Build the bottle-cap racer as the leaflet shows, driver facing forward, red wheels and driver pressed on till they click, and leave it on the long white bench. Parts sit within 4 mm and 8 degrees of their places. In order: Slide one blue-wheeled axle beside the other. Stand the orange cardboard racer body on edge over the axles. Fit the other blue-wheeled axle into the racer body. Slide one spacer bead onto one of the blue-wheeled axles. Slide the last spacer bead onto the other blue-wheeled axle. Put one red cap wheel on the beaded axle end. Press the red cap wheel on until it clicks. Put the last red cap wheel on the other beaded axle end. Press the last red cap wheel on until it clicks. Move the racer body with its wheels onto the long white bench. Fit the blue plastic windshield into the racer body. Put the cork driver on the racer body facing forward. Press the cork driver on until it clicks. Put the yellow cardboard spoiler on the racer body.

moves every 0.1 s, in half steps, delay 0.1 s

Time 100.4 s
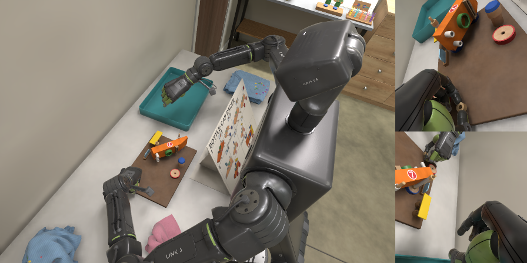C551 R490697444464591518433488427013t515527624i515567625m506543574r490540566l479539560e593637473 L465735364500600500484500401003t518466606i518441607m506455565r490459558l478459553e483665272

L502494499
hold
hold
R524494510502500499500 L505474504504500503500
R547492520504500498500 L511452512507500505500
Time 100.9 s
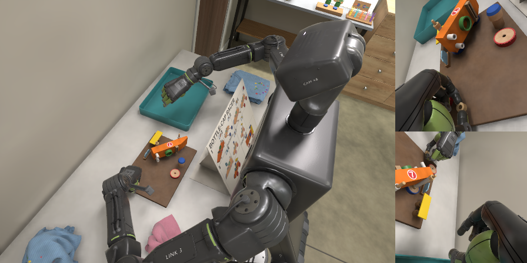C551 R492697445464591519433488427013t515527624i515567625m506543574r490540566l479539560e595637473 L465732364500600501484501401003t518466606i519441607m506455564r490457557l478459552e482664271

R555496522505500497500 L524440523515500510500
R547502520 L533442532523500517500
R526502511502500499500 L537450539528500519500
R508500502 L540458544530500518500
R501500497 L545462553528500517500
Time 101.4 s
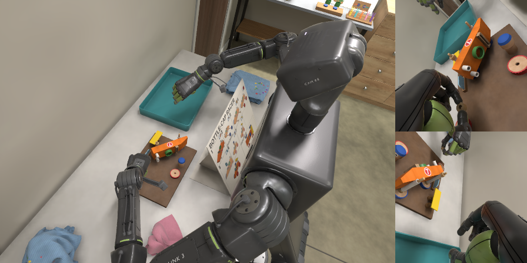C551 R502697449465591521433491427013t515527624i515567625m506543574r490540566l479539560e603633473 L472719373488597520483517403003t518466606i519441607m506455564r490457557l478459552e484664267

L552462561524500514500
L555462568
L556466572500500500500
L554472573487500493500
L548476571478500485500
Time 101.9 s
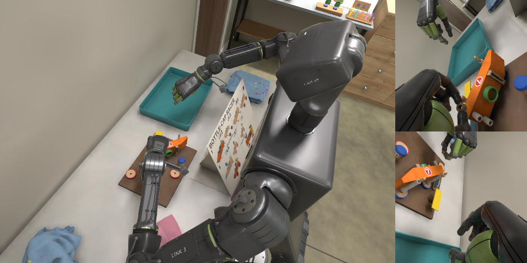C551 R502697449465591521433491427013t515527624i515567625m506543574r490540566l479539560e603633473 L486709391482594530482527405003t518466606i519441607m506455564r490457557l478459552e488674276

L544482567472500481500
L543488561472500481500
L545496562472500483500
L545502562475500484500
L535514547485500490500
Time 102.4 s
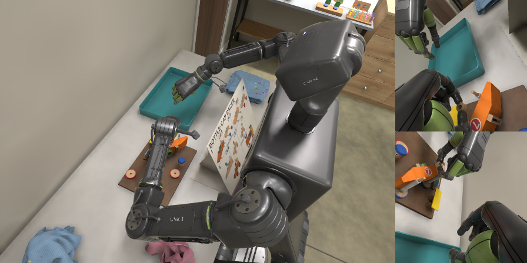C551 R502697449465591521433491427013t515527624i515567625m506543574r490540566l479539560e603633473 L500707411499600502484502401003t518466606i519441607m506455564r490457557l478459552e486672312

L524524528
L512516509
hold
hold
hold
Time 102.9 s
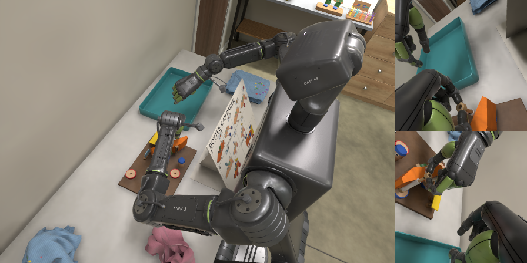C551 R502697449465591521433491427013t515527624i515567625m506543574r490540566l479539560e603633473 L503711415500600500484500401003t518466606i519441607m506455564r490457557l478459552e488673316

R502498499 L500506500
L499512498
L501514497
L501512497
hold
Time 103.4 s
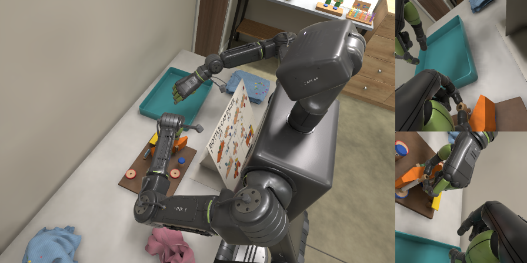C551 R502697450465591521433491427013t515527624i515567625m506543574r490540566l479539560e603633473 L503713415500600500484500401003t518466606i519441607m506455564r490457557l478459552e489674316

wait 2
Rt500499501i500501501
Rt499491502i500511502m500501511
Rt499477502i503523502m499513534
Rt500468499i506532499m497544547
Rt501470496i505525497m498557537
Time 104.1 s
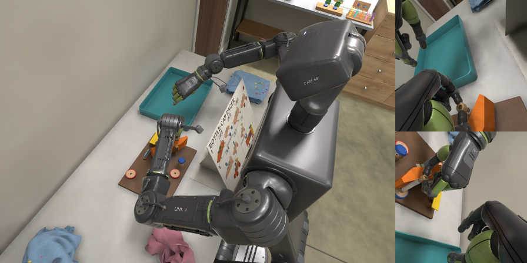C551 R502697450465591521433491427029t514518626i516579628m506544588r490540566l479539560e603633473 L503714415500600500484500401003t518466606i519441607m506455564r490457557l478459552e489674316

Rt501481496i506516496m501544516
Rm502525502
Rt500497500m502511500 Lt499497499i501504498
hold
hold
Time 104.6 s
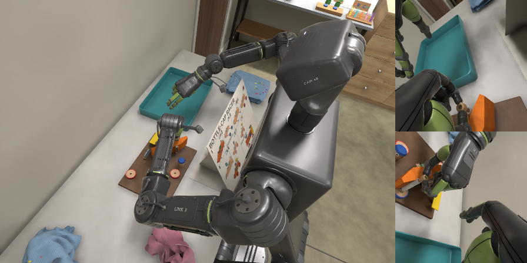C551 R502697450465591521433491427096t515487623i524602626m506605625r490540566l479539560e603633473 L503714415500600500484500401003t517466606i519441607m506455564r490457557l478459552e489674316

hold
L501504497
L501510497
L501512497
L501510497t500498500i500503499
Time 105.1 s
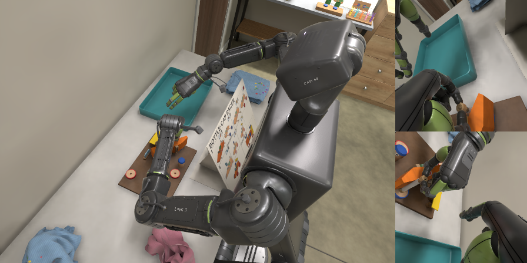C551 R502697450465591521433491427096t515488623i524602626m506606626r490540566l479539560e603633473 L503715415500600500484500401003t517466606i519441607m506455564r490457557l478459552e489674316

L503506496t500499500i500501500
Lt500501500i500499500
L501498497t500503501i500497500
Lt500505501i500495500
Lt500508501i499492500m500501504r500500503l500501503
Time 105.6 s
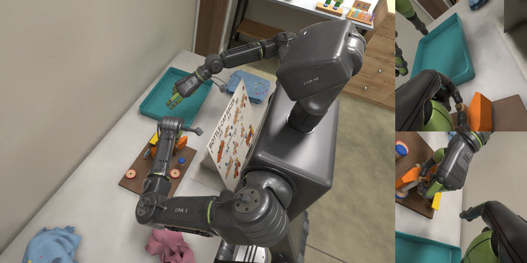C551 R502697450465591521433491427096t515488623i524602626m506606626r490540566l479539560e603633473 L503717415500600500484500401007t517469607i519439608m506455564r490457557l478459552e490675315

Lt500505500m500500506r500500504l500501504
Lt501502499i499497500m500500506r500500504l500501503
L501496497t500500499m500500506r499500503l500500502
L502484499r500502504l500500502
L502472499r500502504
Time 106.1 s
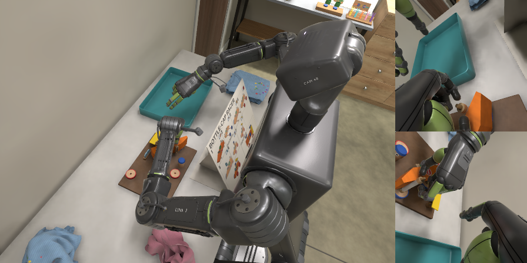C551 R502697450465591521433491427096t515488623i524602626m506606626r490540566l479539560e603633473 L503717415500600500484500401015t517474607i518432608m506456571r490458562l478460556e490675315

L501466497l500500502
L501470497m500500501
L501482497l501500501
hold
hold
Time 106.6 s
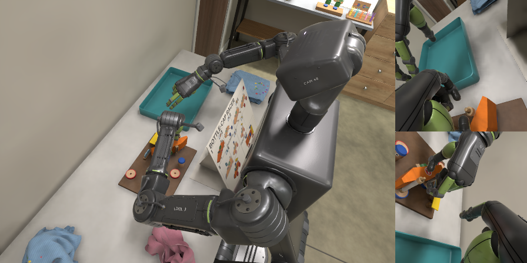C551 R502697450465591521433491427096t515488623i524602626m506606626r490540566l479539560e603633473 L503710415500600500484500401015t517474606i518432608m506456574r490460566l479461559e488673316

Ll500501501
hold
Lt501502504i499496506m500500504
Lt501512513i500484515m499497521
Lt500526517i503471516m498474542
Lt500531512i506469509m499449544
Lt500526504i506480502m500447528
Lt498514499m502461508
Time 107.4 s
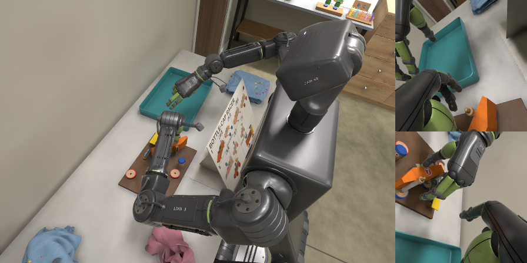C551 R502697450465591521433491427096t515488623i524602626m506606626r490540566l479539560e603633473 L503710415500600500484500401065t517498624i520403625m504433617r490460566l478461560e488673316

Li502498500m502482500
hold
hold
Lm500499500
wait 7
L491482484503496501500t500487501i500508500m500509500e490492485
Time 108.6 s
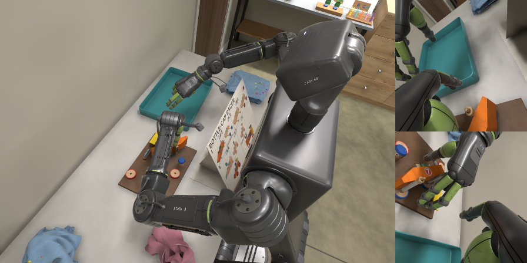C551 R502697450465591521433491427096t515488623i524602626m506606626r490540566l479539560e603633473 L503710415500600500484500401096t515512623i524396625m507394625r490460566l478461560e488673316

L483468468506490499500t500483501i500512500m500512500e485494465
L472472449513484499500t500485501i500511500m500512500e490508432
L467488431521478500500t500488500i500511500m500512500e500522404
L468500422522476499500i500511500m500512500
L476510419520476496500t500494500i500505500m500511500
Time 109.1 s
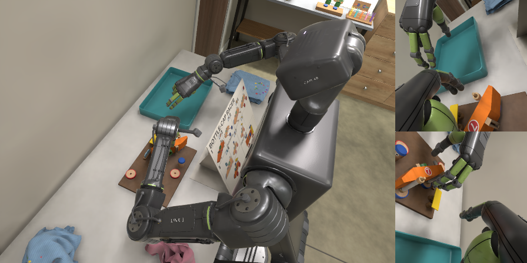C551 R502697450465591521433491427096t515488623i524602626m506606626r490540566l479539560e603633473 L497706405500599510496510401071t515494624i524410625m507408625r490460566l478461560e486674302

L490520423511474491500t500496500i500504500m500505500
L503528430501474486500m499500500
L515532444490474482500t500493500i500504500m500501500r500500498l501499498
L521536454483476482500t500499500i500501500m500502500r499500500l501500500
L529544461481478483500t500495500i500503500m500505500r500500499l500500499
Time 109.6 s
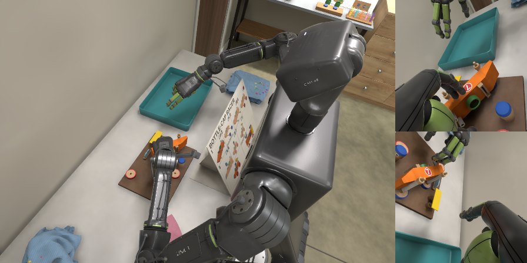C551 R502697449465591521433491427096t515488623i524602626m506606626r490540566l479539560e604633473 L496712386506598517522516404054t515487624i524418625m506417625r490460565l479461559e494680279

L533548468484480484500t500503500i500499500m500501500r500500501l500500501
L525546479490486490500i500499500m500499500r500500501
L516540487495492496500i500499500
L508524493
hold
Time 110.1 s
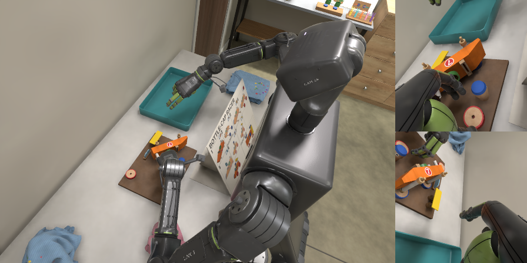C551 R502697450465591521433491427096t515488623i524602626m506606626r490540566l479539560e603633473 L503725379516598507538501407054t515487624i524419625m506419625r490460566l479461559e501686276

hold
L501498497500500500500
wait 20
L502518499
L502538499
L501538497
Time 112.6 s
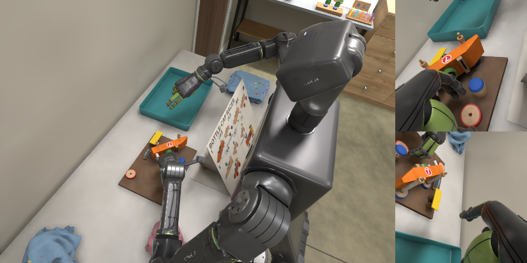C551 R502697450465591521433491427096t515488623i524602626m506606626r490540566l479539560e603633473 L502727379516598507538501407054t515487624i524419625m506419625r490460566l479461559e502686276

L501528497500500500500
L501516497
hold
hold
Lt500495500i500505500m500504501
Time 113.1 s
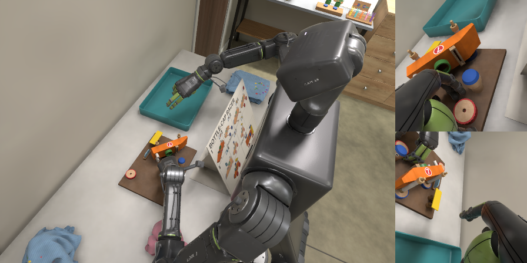C551 R502697450465591521433491427096t515488623i524602626m506606626r490540566l479539560e603633473 L502733379516598508538501407054t515487624i524419625m506419625r490460566l479461559e504687276

hold
Lt500495500i500505500m500505501
Lt500496500i500505500m500505500
Lt500496500i500505500m500505500
Lt499496500i500505500m500506500
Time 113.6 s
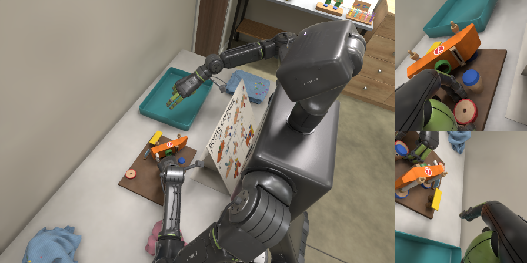C551 R502697450465591521432491427096t515488623i524602626m506606626r490540566l479539560e603633473 L502733379516598508537501407042t516482624i524426626m506423625r490460566l479461559e504687276

Lt499496500i500506500
Lt500501500i500501500m500505500
Lm500505500
Lm500505500
Lm500505500
